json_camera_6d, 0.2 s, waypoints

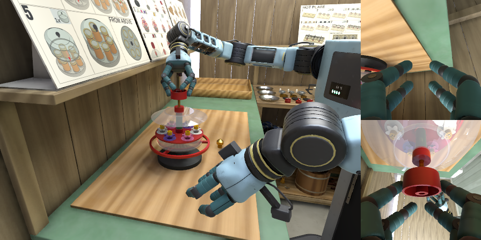R -7 -95 699, -1 94 -35, 100 0 -4, 48, tips 18 -31 131, 19 33 131, -19 14 127, -19 -14 127. L 46 140 417, -53 55 64, -60 30 -75, 24, tips 18 20 131, 19 -20 131, -19 -20 131, -19 21 131. Base. Camera 427, -1 -93 -36
{"right": {"position": [-0.007, -0.095, 0.699], "rotation": [0.037, 0.353, 0.935, 0.999, -0.001, -0.039], "gripper": 0.048, "thumb": [0.018, -0.031, 0.131], "index": [0.019, 0.033, 0.131], "middle": [-0.019, 0.014, 0.127], "ring": [-0.019, -0.014, 0.127]}, "left": {"position": [0.046, 0.140, 0.417], "rotation": [0.598, 0.784, -0.169, -0.598, 0.295, -0.745], "gripper": 0.024, "thumb": [0.018, 0.020, 0.131], "index": [0.019, -0.020, 0.131], "middle": [-0.019, -0.020, 0.131], "ring": [-0.019, 0.021, 0.131]}, "base": [0.000, 0.000, 0.000]}

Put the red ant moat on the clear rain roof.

{"right": {"position": [-0.007, -0.090, 0.701], "rotation": [0.037, 0.353, 0.935, 0.999, -0.001, -0.039], "gripper": 0.033, "thumb": [0.018, -0.018, 0.128], "index": [0.019, 0.013, 0.127], "middle": [-0.019, 0.013, 0.127], "ring": [-0.019, -0.013, 0.127]}, "left": {"position": [0.045, 0.140, 0.417], "rotation": [0.598, 0.784, -0.169, -0.598, 0.295, -0.745], "gripper": 0.024, "thumb": [0.018, 0.020, 0.131], "index": [0.019, -0.020, 0.131], "middle": [-0.019, -0.020, 0.131], "ring": [-0.019, 0.021, 0.131]}, "base": [0.000, 0.000, 0.000]}
